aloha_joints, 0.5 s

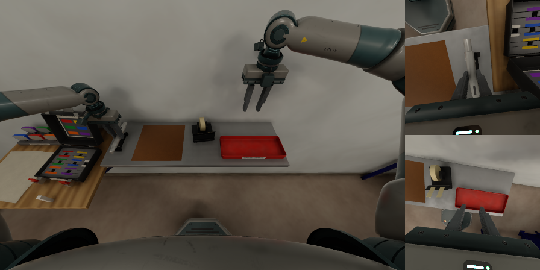R joints 101 42 -89 110 -80 95 -111, 561 -199 1143, 0 0 -100, 0 -100 0, 42. L joints 96 63 -115 100 89 -70 37, 571 448 941, 0 0 -100, 0 100 0, 25. Torso joints 790. Base. Head 0 52. Camera 132 3 1508, 62 0 -79, 0 -100 0
[1.684, 1.100, -2.010, 1.745, 1.561, -1.225, 0.639, 0.19, 1.764, 0.730, -1.562, 1.921, -1.389, 1.652, -1.942, 0.33, 0.790, 0.000, 0.000, 0.000, 0.000, 0.900]

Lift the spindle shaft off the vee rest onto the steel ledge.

[1.682, 0.894, -2.008, 1.842, 1.540, -1.212, 0.940, 0.00, 1.769, 0.730, -1.560, 1.921, -1.385, 1.655, -1.941, 0.33, 0.787, 0.000, 0.000, 0.000, -0.001, 0.900]
